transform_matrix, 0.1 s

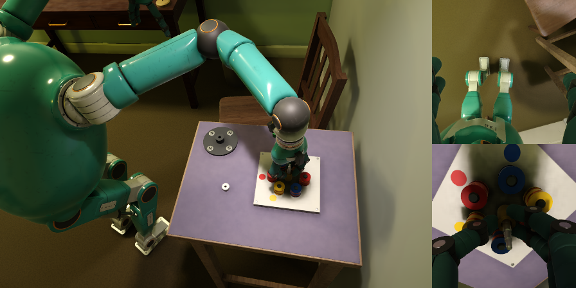R 270 -680 57, 5 -1 -100, 91 -41 5, 9, tips 0 -14 145, 12 11 146, -12 13 146. L 432 -77 208, 0 0 -100, 0 -100 0, 126, tips 0 75 145, 12 -74 147, -12 -74 147. Base. Camera -117 -849 768, 41 43 -80, 59 -79 -13
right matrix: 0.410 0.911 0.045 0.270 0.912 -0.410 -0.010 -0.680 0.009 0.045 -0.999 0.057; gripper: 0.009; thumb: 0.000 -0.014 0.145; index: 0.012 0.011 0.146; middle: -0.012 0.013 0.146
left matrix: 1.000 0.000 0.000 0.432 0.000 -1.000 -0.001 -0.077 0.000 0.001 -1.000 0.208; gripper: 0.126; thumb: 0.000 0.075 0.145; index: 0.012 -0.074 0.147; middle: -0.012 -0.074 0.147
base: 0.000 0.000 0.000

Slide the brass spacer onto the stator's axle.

right matrix: 0.410 0.911 0.045 0.270 0.912 -0.410 -0.010 -0.680 0.009 0.046 -0.999 0.052; gripper: 0.000; thumb: 0.000 -0.006 0.142; index: 0.012 0.005 0.144; middle: -0.012 0.006 0.143
